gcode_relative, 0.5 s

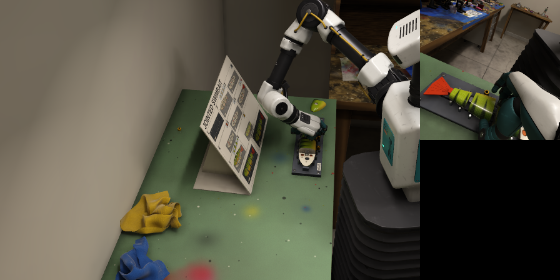R 219 -361 47, -12 -33 -94, -97 25 3, 38, tips 16 10 113, 15 83 114, 7 44 67, -10 42 59, -22 40 53. Base. Camera 598 1091 1226, -2 -78 -63, -100 7 -5

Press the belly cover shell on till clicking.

G91 G1 X0.2 Y-0.5 Z8.1 A0.0 B0.0 C0.0 S37.1
M100 (thumb) -0.1 1.2 -0.1
M100 (middle) 0.0 -1.8 4.9
M100 (ring) 0.1 -1.9 3.6
M100 (little) 0.8 -0.8 1.7
